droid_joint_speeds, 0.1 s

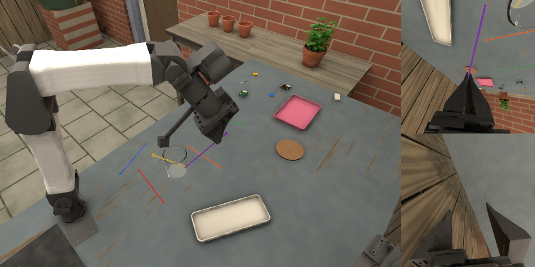R joints 0 26 73 82 90 1, 398 -296 940, -1 1 -100, 1 100 1, 75. L joints 22 11 84 52 84 3, 437 129 991, 45 -30 -84, 38 92 -12, 3. Camera 155 -178 1452, 42 55 -72, 78 -63 -3

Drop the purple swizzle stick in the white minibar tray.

[0.00, 0.00, 0.00, 0.00, 0.00, 0.00, 0.00, 0.37, 0.89, -0.86, 0.63, 0.00, 0.26, 1.00]
